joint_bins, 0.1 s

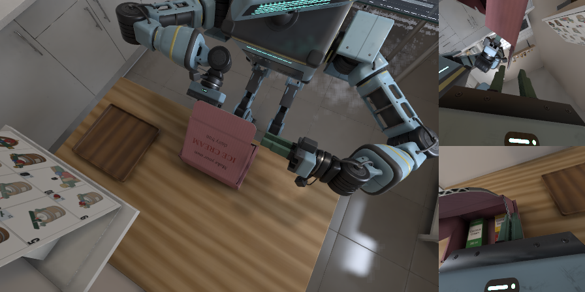R joints 143 33 -96 134 -137 93 103, 527 -97 126, 88 2 -48, 1 -100 -3, 2. L joints 102 57 -53 105 -24 49 76, 510 137 214, 1 -100 1, 77 2 64, 29. Torso joints 293. Base. Camera 738 159 717, -28 -23 -93, -50 86 -6

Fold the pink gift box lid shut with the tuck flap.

128 128 128 128 128 128 128 8 128 125 127 131 126 121 128 60 128 128 128 128
